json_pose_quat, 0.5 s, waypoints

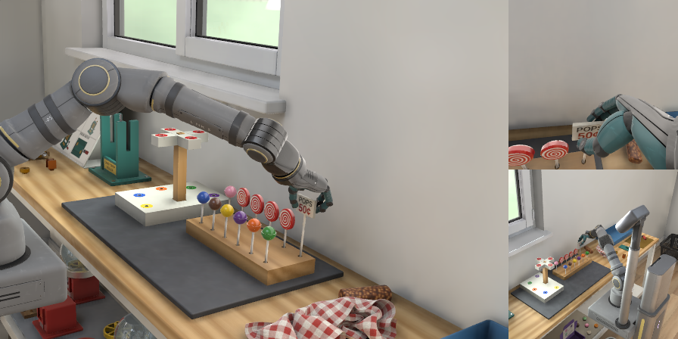R 608 -254 154, 26 50 -83, 85 -53 -5, 29, tips 13 18 104, 18 60 106, 4 60 105. Base. Camera -175 -1154 546, 56 78 -26, 82 -57 5
{"arm": {"position": [0.608, -0.254, 0.154], "rotation": [0.162, -0.839, -0.457, -0.246], "gripper": 0.029, "thumb": [0.013, 0.018, 0.104], "index": [0.018, 0.060, 0.106], "middle": [0.004, 0.060, 0.105]}, "base": [0.000, 0.000, 0.000]}

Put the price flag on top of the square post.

{"arm": {"position": [0.608, -0.254, 0.155], "rotation": [0.162, -0.839, -0.458, -0.246], "gripper": 0.010, "thumb": [0.013, 0.026, 0.104], "index": [0.018, 0.047, 0.106], "middle": [0.004, 0.049, 0.106]}}
